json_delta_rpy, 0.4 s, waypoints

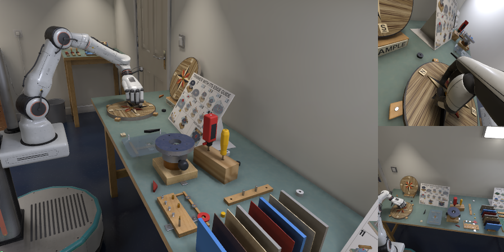R 608 73 844, 1 -8 -100, 9 -99 8, 0, tips 24 50 154, 26 81 157, 9 62 97, -14 59 86, -31 57 78. Base. Camera 141 -1448 1434, 44 80 -41, 89 -46 4

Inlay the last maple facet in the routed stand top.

{"arm": {"position": {"x": -0.5, "y": -1.4, "z": 0.0}, "thumb": {"thumb_x": 0.1, "thumb_y": 1.9, "thumb_z": -1.0}, "index": {"index_x": 0.1, "index_y": -2.3, "index_z": -1.2}, "middle": {"middle_x": -0.1, "middle_y": 0.0, "middle_z": 0.6}, "ring": {"ring_x": -0.1, "ring_y": -0.2, "ring_z": 0.2}, "little": {"little_x": 0.4, "little_y": 0.0, "little_z": 0.0}}, "base": {"forward": 0.1, "left": -0.1, "turn_left": 0.0}}
